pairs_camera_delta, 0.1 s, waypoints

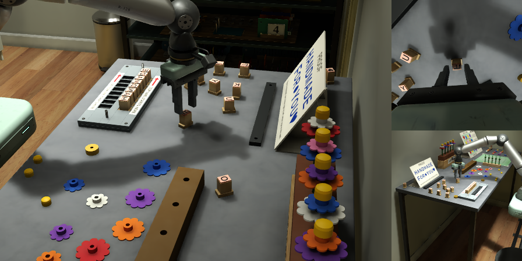R -25 -62 1241, 2 84 53, -69 40 -60, 37. Base. Camera 668, -3 -85 -53

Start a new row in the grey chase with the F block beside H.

position x=+0 y=+18 z=+11 rotation rx=+0.0 ry=+0.1 rz=+0.1
